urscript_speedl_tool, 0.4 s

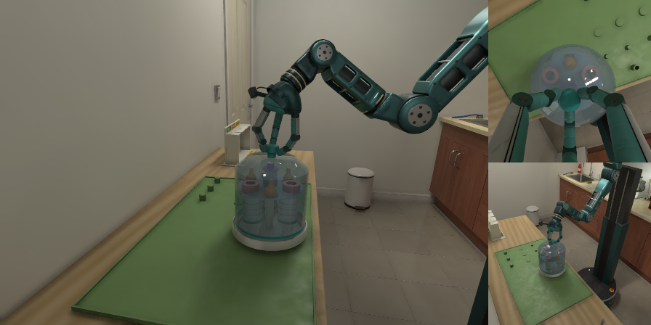R 71 172 686, -19 98 4, 90 16 41, 29, tips 0 -23 152, 20 11 152, -20 12 152. Base. Camera 421, 0 30 96, 100 1 0

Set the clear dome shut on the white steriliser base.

speedl(in_tool([0.000, 0.001, 0.007, 0.00, 0.00, 0.00]), a=5)
rq_move(199)
set_thumb([0.000, -0.043, 0.018])
set_index([0.046, 0.041, 0.026])
set_middle([-0.046, 0.031, 0.025])
set_base([0.000, 0.000, 0.000])
